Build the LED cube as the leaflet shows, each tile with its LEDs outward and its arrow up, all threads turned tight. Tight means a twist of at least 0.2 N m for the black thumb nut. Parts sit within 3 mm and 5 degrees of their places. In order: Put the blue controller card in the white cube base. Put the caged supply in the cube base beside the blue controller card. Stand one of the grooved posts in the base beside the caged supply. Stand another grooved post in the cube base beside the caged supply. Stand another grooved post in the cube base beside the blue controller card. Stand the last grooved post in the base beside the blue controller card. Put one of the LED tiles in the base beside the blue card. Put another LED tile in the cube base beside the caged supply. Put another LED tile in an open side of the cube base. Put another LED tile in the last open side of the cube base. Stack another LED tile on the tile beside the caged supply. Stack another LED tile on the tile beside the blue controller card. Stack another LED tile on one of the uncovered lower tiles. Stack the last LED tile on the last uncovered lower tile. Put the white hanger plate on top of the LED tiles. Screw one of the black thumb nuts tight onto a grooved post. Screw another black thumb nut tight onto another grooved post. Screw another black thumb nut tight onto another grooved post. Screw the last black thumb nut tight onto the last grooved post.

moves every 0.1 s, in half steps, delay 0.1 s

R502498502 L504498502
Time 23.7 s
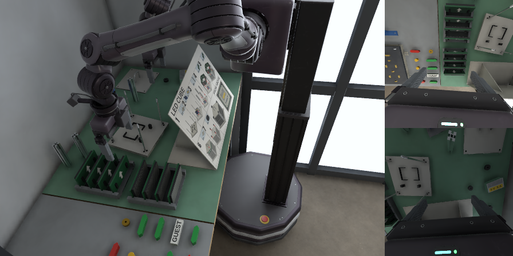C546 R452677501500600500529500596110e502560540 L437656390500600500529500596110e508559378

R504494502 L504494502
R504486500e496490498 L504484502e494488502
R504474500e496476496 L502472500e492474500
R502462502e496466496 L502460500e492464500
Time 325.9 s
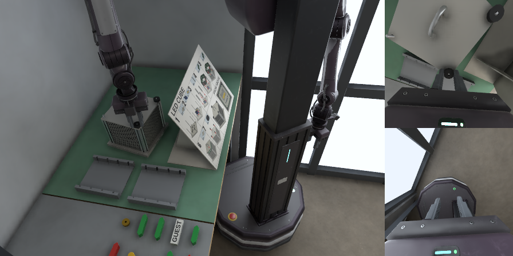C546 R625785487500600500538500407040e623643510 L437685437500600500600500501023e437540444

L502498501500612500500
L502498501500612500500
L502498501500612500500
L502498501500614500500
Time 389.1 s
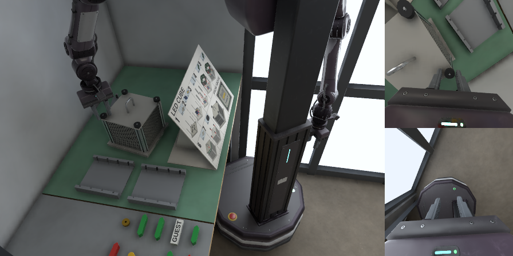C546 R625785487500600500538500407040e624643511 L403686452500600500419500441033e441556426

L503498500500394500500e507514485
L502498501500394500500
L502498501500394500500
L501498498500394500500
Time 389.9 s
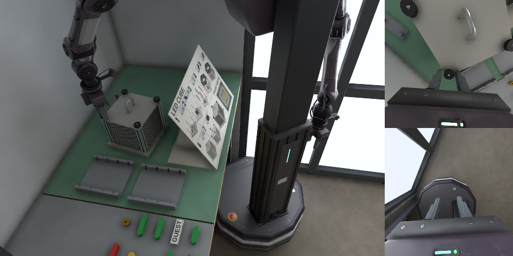C546 R625785487500600500538500407040e624643511 L403686451500600500564500423033e443560422

L503498500500394500500e506514490
L501498498500394500500
L501500498500394500500
L502500501500396500500e506516490
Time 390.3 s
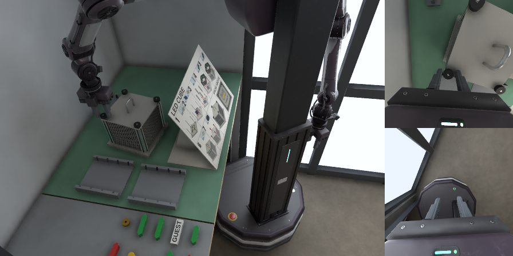C546 R625785487500600500538500407040e624644512 L403686451500600500600500494033e444562420

L502498501500396500500
L502498501500394500500
L503498500500394500500e510520485
L503498500500408500500
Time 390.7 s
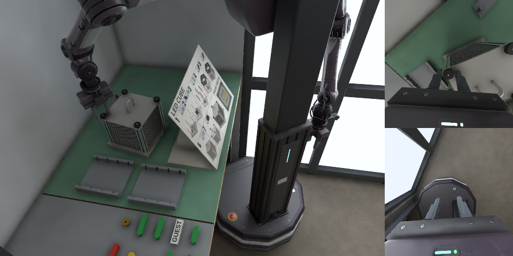C546 R625785487500600500538500407040e624643512 L403686451500600500573500569033e446566418

L503498500500448500500
L504498498500484500500
hold
L502498501
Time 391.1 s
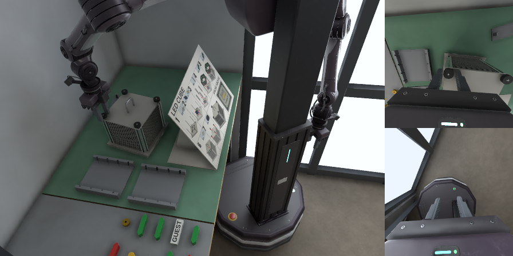C546 R625785487500600500538500407040e624643511 L403686451500600500537500593033e447568416

L502498501500500500467
hold
hold
hold
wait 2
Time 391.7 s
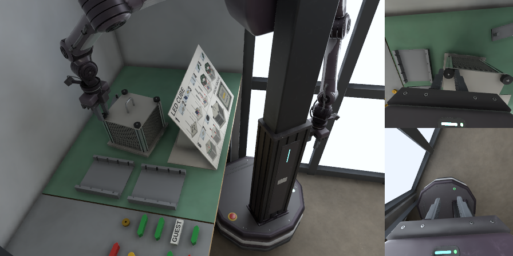C546 R625785487500600500538500407040e624643511 L403686451500600500537500593025e447568416

L503498503500516500500
L503498503500560500500
L503498503501598498500
L503498503501612498500e491486511
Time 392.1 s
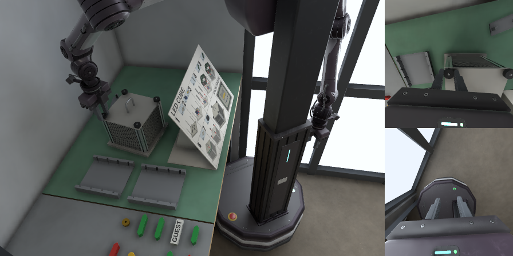C546 R625785487500600500538500407040e624643511 L403686451500600500555500584024e447567417

L503498503500614500500
L503498503502614501500
L503498503501614498500
L503498503500614500500e491488514
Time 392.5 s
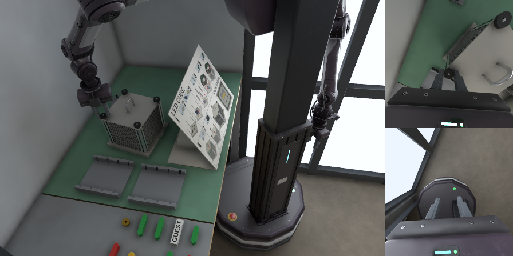C546 R625785487500600500538500407040e623643511 L403686451500600500599500513024e445563419

L503498503500614500500
L503498503500614500500
L503498503500614500500e494490510
L503498503500614500500
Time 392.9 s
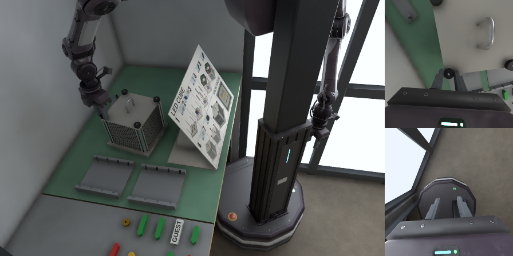C546 R625785487500600500538500407040e624643511 L403686451500600500573500432024e443560422

L504498501501614498500
L504498501501614498500e494494510
L504498501500614500500
L504498501500614500500
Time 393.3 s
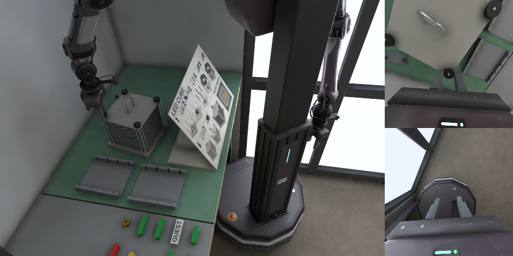C546 R625785487500600500538500407040e624643511 L403686451500600500494500400024e442558424

L504498501500616500500
L504498501500614500500e495494509
L503498503500614500500
L503498503500616500500
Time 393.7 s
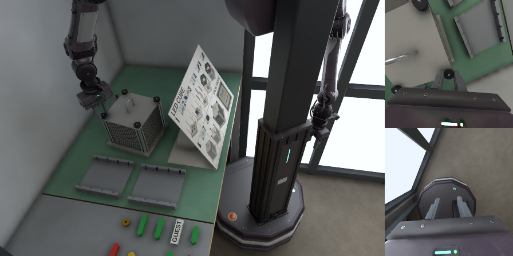C546 R625785487500600500538500407040e624643511 L403686451500600500420500440023e441556427

L503498503500616500500
L503498503500616500500e495496509
L504498501501604498500
L503498500501560498500
